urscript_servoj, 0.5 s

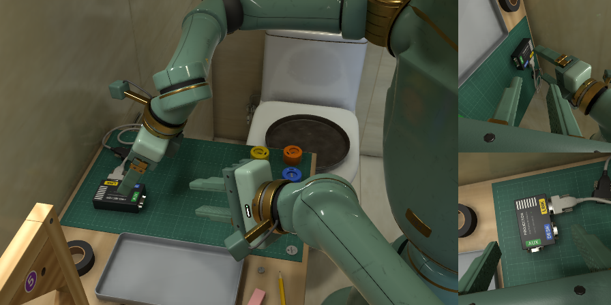R joints 92 46 -83 104 -162 114 53, 585 -277 89, 40 -27 -87, -56 -83 0, 87. L joints 76 22 -71 109 -149 53 -93, 527 -103 153, 44 -79 -43, -3 -50 87, 32. Torso joints 266. Camera 710 353 678, -33 -67 -66, -89 45 0
servoj([1.6102, 0.8031, -1.4428, 1.8115, -2.8258, 1.9863, 0.9196]) # right
rq_move(53) # right
servoj([1.3225, 0.3833, -1.2353, 1.9029, -2.5929, 0.9246, -1.6182]) # left
rq_move(181) # left
set_torso([0.266])

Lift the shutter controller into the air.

servoj([1.6197, 0.8082, -1.5222, 1.7942, -2.7832, 1.8843, 0.9956]) # right
